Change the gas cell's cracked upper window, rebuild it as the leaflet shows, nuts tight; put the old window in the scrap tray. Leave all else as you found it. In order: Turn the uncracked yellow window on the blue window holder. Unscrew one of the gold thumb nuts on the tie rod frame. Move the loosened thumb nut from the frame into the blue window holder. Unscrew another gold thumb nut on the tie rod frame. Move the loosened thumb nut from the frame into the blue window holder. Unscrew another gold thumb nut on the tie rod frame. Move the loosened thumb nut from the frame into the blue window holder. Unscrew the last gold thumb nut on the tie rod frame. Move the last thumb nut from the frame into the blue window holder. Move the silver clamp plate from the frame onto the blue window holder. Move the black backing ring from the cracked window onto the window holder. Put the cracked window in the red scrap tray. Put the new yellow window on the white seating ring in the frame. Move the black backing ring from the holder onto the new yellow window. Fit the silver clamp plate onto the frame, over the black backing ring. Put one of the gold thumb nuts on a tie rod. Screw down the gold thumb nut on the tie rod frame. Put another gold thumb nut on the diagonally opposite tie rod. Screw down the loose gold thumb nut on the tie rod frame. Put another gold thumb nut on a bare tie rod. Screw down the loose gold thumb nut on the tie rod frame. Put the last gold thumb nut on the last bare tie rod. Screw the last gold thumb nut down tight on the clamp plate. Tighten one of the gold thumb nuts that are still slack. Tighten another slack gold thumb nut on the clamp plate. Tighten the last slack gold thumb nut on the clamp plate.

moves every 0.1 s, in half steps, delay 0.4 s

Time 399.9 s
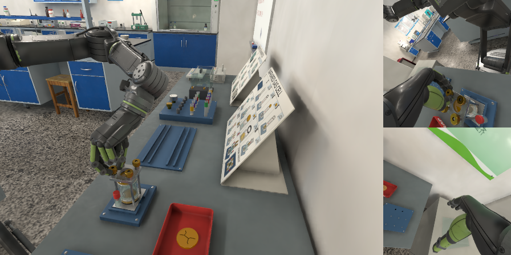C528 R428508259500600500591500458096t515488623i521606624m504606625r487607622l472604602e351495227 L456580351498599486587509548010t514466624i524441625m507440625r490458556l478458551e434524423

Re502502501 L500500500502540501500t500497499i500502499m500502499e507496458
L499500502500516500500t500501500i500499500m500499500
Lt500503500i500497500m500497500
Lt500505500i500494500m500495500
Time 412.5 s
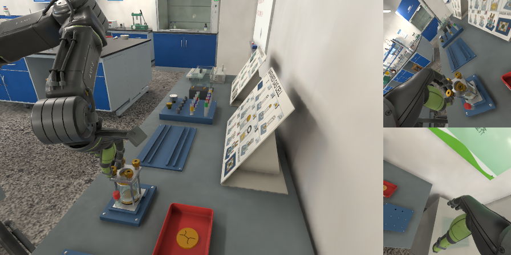C528 R428508259500600500591500458096t515488623i521606624m504606625r487607622l472604602e351494227 L456580351489599509496509400013t515469625i524441626m507441626r490460566l478461559e438503385

L496496502498580499500i499509497m500507497r500500497
L496496502501604498500l500500498
L495496503501614498500r500500497l500500498
L495498503500616500500r500500497l500500498e494494580
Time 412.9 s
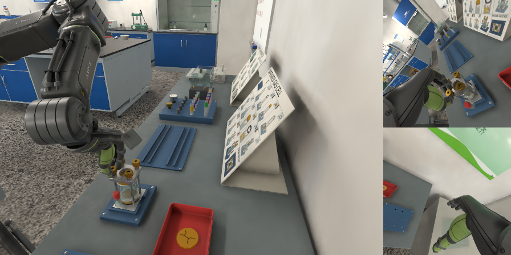C528 R428508259500600500591500458096t515488623i521606624m504606625r487607622l472604602e351494227 L456580350491599510478508403011t516466623i524441625m506441625r490460563l479461557e438501386

L496498502499616502500e497530614
L497498503499616502500r500499497l500499498e491562645
L498498506498616499500e470564654
L499496507498614499500
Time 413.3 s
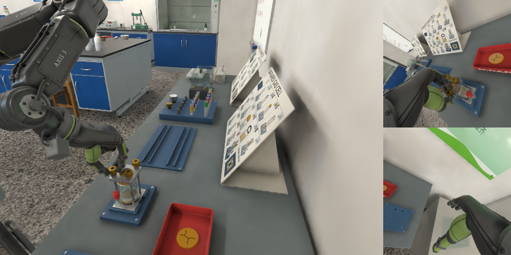C528 R428508259500600500591500458096t515488623i521606624m504606625r487607622l472604602e351494226 L455581351502599514413509451010t516467624i524441625m506441625r490460560l479460554e436497398

L500496506498604499500t500485495r499499499l500499499
L499498504498590499500
L499498504498580499500e456508560
L502498504499568502500r500498499l500499499
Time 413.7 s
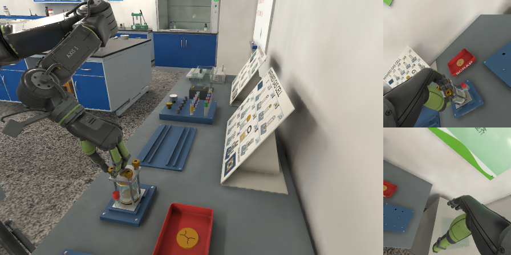C528 R428508259500600500591500458096t515488623i521606624m504606625r487607622l472604602e351494227 L455581351511599508407507536010t516467624i525441625m506441625r490459557l479460552e430508429

L502496504499554502500
L500496503499548502500
L503498503499546502500e496504507
L503498503500548500500e503524503
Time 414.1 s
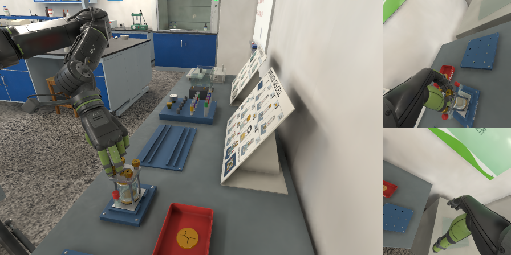C528 R428508259500600500591500458096t515488623i521606624m504606625r487607622l472604602e351494227 L455581351514599500445508583010t515466624i525441625m506441625r490458556l478458551e420510443

L502496501500550500500e506532502
L502498501499552502500e511538496
L502498501499554502500
L502496501500556500500e522530477
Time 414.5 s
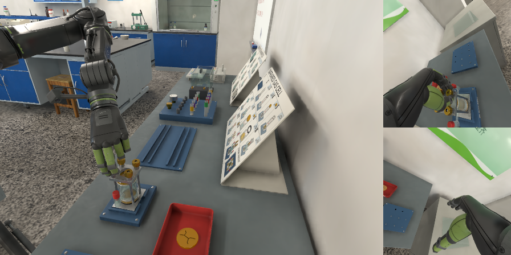C528 R428508259500600500591500458096t515488623i521606624m504606625r487607622l472604602e351494227 L455581352513599495479508597010t515466624i525441625m506441625r490457556l478458551e419512444

L503496500500574500500e534540463
L503498500499596502500
L501498498500610503500
Re500502503 L500498497502616501500e560508391
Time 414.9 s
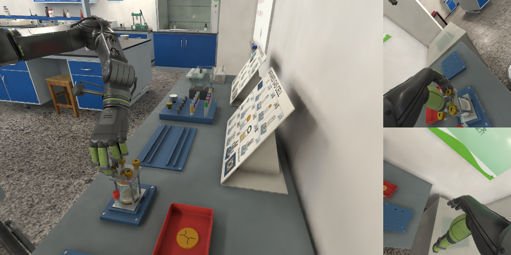C528 R428508259500600500591500458096t515488623i521606624m504606625r487607622l472604602e351494226 L456581352510599490519508598010t515466624i525441625m506441625r490457556l478458551e422519442

L500498497502618501500
L501496496502616501500e542496378
L500496497502602501500
L500496497503582500500t499487496i498508498m500506498e517490417
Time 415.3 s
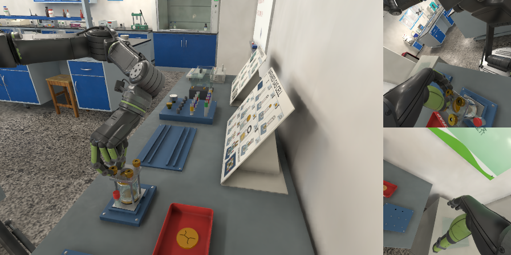C528 R428508259500600500591500458096t515488623i521606624m504606625r487607622l472604602e351493226 L456581351501599486576508564010t515466624i525441625m506441625r490457556l478458551e430524432

L497496497503552500500t500494498i499503499m500503499
L497496500503524500500t500501500i500499500m500499500
Lt500503500i500498500m500498500
Lt500504500i500496500m500496500
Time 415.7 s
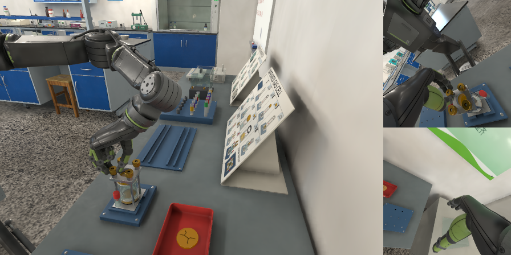C528 R428508259500600500591500458096t515488623i521606624m504606625r487607622l472604602e350493226 L456581351490599489598509483010t515466624i525441625m506441625r490457556l478458551e440523405

L499496502500500500500t500505500i500494500m500493500r500501502l500501501
Lr500502506l501503503
Li499497500m500497500r500502504l501502506
L497496500500484500500r500503504l501501504
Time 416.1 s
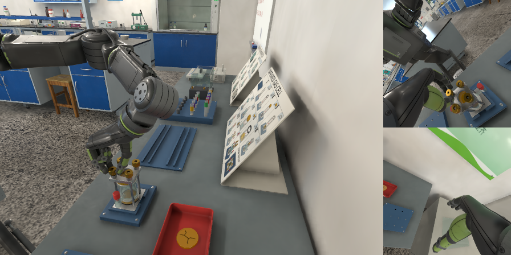C528 R428508259500600500591500458096t515488623i521606624m504606625r487607622l472604602e350493226 L456580351489599492596509473016t515469624i525439625m506438625r490457556l478458551e441523402

L497494503500460500500t500501501r500502504l500500502
L496494505500430500500l500500502e487498560
L495492506500406500500
L496492505500392500500r500500502
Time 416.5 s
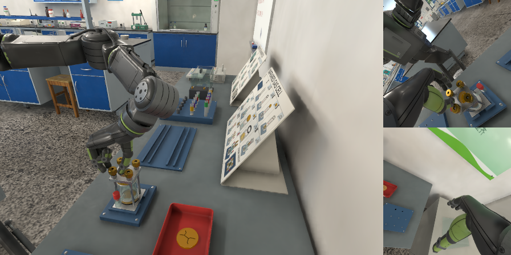C528 R428508259500600500591500458096t515488623i521606624m504606625r487607622l472604602e350493226 L456580351489599491597509477025t515473624i524434625m506433625r490459561l479460556e441523403

L495494503500388500500l500500502e457496605
L493496502498388499500r500499501
L494496500498388499500r500499501
L496496499497400500500e449492575
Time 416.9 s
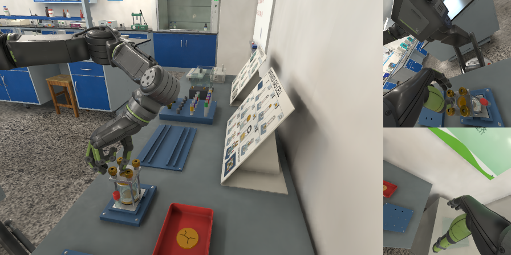C528 R428508259500600500591500458096t515488623i521606624m504606625r487607622l472604602e350493226 L456579351495599487595508531025t515474625i524434625m506433625r490461564l478460557e438522415

Re504502498 L494498498497418500500l501501501e460482550
L495498496498428499500
L496500499500432500500
L496496499498438499500
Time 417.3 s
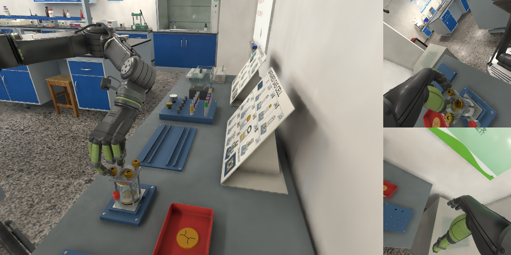C528 R428508259500600500591500458096t515488623i521606624m504606625r487607622l472604602e350493227 L456579352507599489533508594025t514473625i524434625m506433625r490460566l478460559e424521440

L494496498498440499500
L494496498500442500500
L497498497500438500500
L498498496500434500500
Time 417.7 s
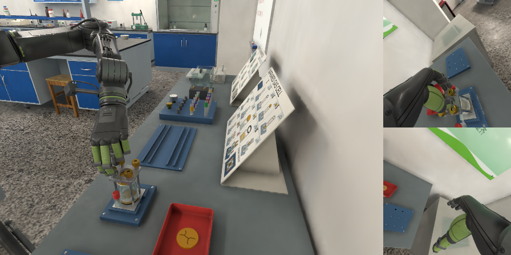C528 R428508259500600500591500458096t515488623i521606624m504606625r487607622l472604602e351494227 L456579352512599494483508598025t515473625i524434625m506433625r490460566l479461560e418519446

L498496496498432499500
L498496496500424497500
L498498496501410498500
L500498494500396500500
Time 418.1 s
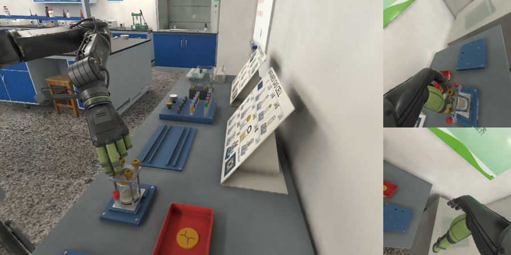C528 R428508259500600500591500458096t515488623i521606624m504606625r487607622l472604602e351494227 L455580352513599500441508580025t515473625i524434625m506433625r490460566l479461560e420518445

L500498494500390500500e565490373
L500498494502388501500
L498498496503388500500e539474370
L497500497504388501500e521440372
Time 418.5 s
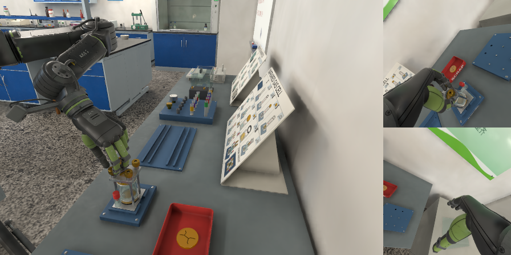C528 R428508259500600500591500458096t515488623i521606624m504606625r487607622l472604602e351494227 L456579352511599508404508527025t515473625i524434625m506433625r490460566l479461560e431518430

L500498500504388501500e504430382
L500500503502388501500e494446403
L502500501500388500500e493468423
L502502501500400500500t500494500i500505500m500505500e498496448
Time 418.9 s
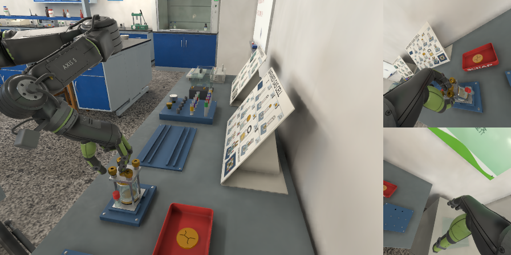C528 R428508259500600500591500458096t515488623i521606624m504606625r487607622l472604602e351494227 L456580351502599513415508447025t515473625i524434625m506433625r490460566l479461560e439511403

L499502502500434503500e498498469
L497502503500466503500t500494500i500505500m500505500
L499498502500486500500t500494500i500505500m500505500e498496490
Lt500499500i500505500m500505500
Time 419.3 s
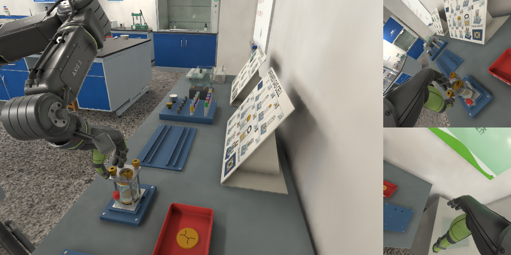C528 R428508259500600500591500458096t515488623i521606624m504606625r487607622l472604602e351494227 L456580350492599511480509402023t515472625i524435625m506434625r490460566l479461560e439504387

Lt500496498i500501499m500501499
L499498502t501490496i499504498m500504497r500500498l500499498
L499498502500512500500t501483494i498506497m500506496r500500497l501500497
L497498500500536500500t502482494i498508497m500508496l501500497
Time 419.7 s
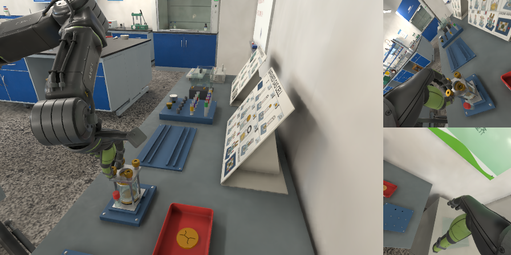C528 R428508259500600500591500458096t515488623i521606624m504606625r487607622l472604602e351494227 L456580350489599509496509400013t515468625i524440626m506439626r490460566l479461560e438503385

L497496500498564499500r500500497l501500497
L496496502498592499500r500500497e492470525
L496498502500610500500m499507497r500500497l500500498
L496498502500616500500r500500497l500500498
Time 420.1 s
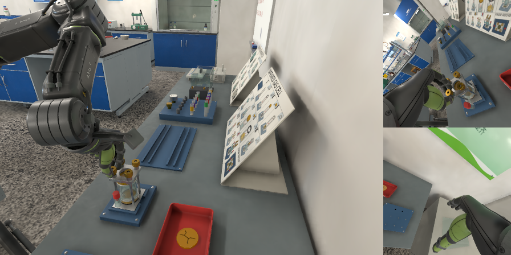C528 R428508259500600500591500458096t515488623i521606624m504606625r487607622l472604602e351494227 L456581350490599511483509402011t515466624i523440625m506440625r490460564l479461557e438502385

L495498503500616500500e499516599
L496498505500616500500t500484494r500499497l500499498e497550632
L499498504498616499500e481562650
L500496506498616499500
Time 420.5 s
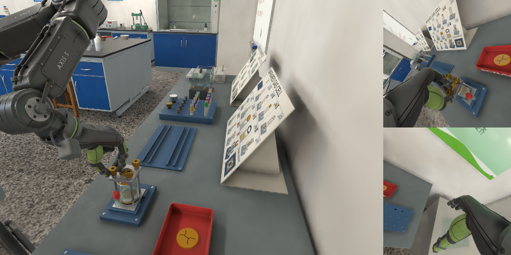C528 R428508259500600500591500458096t515488623i521606624m504606625r487607622l472604602e351494227 L455581350500599514419508442011t516466624i523440625m506440625r490460560l479461555e436497395

L500496506498610499500t500484495r499499499l500499498
L500496506498596499500
L499498504498586499500
L500498503500576500500r500499499l500499499
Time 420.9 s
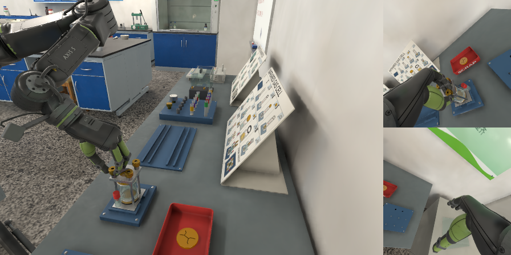C528 R428508259500600500591500458096t515488623i521606624m504606625r487607622l472604602e351494227 L455581351510599509404507525010t516465624i523440625m505440625r491459558l479460553e431507425

L503496503499560502500
L504496501497550500500e487488512
L503496500497548500500e495492503
L502496501500548500500e499508504
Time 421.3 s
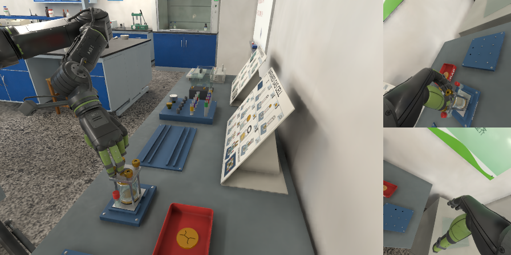C528 R428508259500600500591500458096t515488623i521606624m504606625r487607622l472604602e351494227 L455581351514599502435508576010t516465624i523440625m505440625r490459557l478459551e422511440

L502498501500550500500e506528500
L502498501500552500500t499485494i499509497r500499500e508538499
L502496501500552500500
L500496500500554500500e517536486
